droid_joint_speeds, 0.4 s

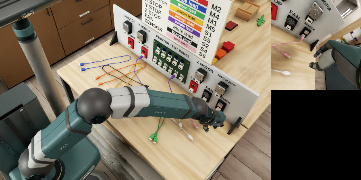R joints -61 37 82 23 -6, 376 597 112, 6 -2 -100, 40 91 0, 14, tips 15 27 124, 15 67 125, 7 44 74. Torso joints 610. Base. Camera 525 26 1009, -45 42 -78, 69 72 -1

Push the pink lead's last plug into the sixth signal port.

[-0.20, 0.11, 0.15, -0.24, 0.05, 0.86, 0.000, 0.000, 0.000, 0.000, 0.000, 0.000, 0.000, 0.000, 0.000, 0.000, 0.000, 0.000, 0.000]
